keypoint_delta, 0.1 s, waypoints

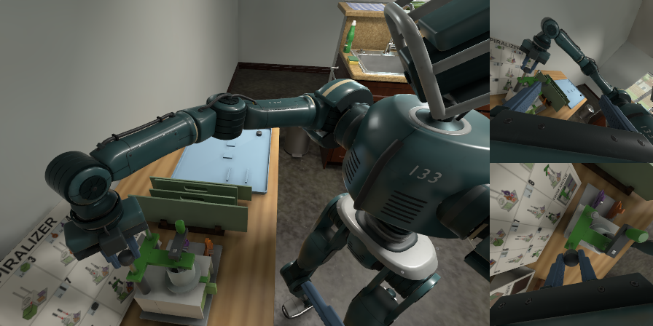R -222 454 238, 0 100 -2, 83 1 56, 26. L 23 292 75, -40 10 91, 82 -41 40, 110. Base. Camera 715, 1 66 75, 100 -1 0

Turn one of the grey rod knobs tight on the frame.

R499500500502500524498499478 L499500500 B499500500
